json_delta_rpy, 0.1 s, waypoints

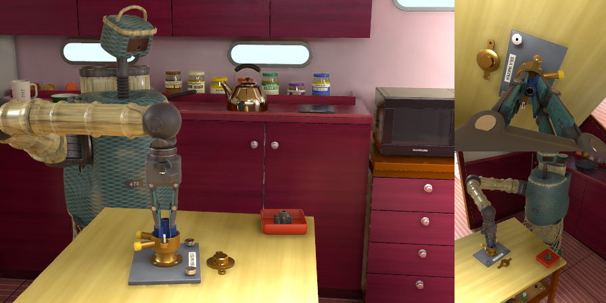R 836 -40 121, 1 0 -100, -27 -96 0, 20. Base. Camera 2112 -328 610, -92 32 -24, 33 94 0

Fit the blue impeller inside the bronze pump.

{"arm": {"position": {"x": -0.6, "y": -0.9, "z": -11.4}, "rotation": {"roll": 0.3, "pitch": -0.4, "yaw": 0.0}, "grip": 0.00}, "base": {"forward": 0.3, "left": 0.0, "turn_left": 0.0}}
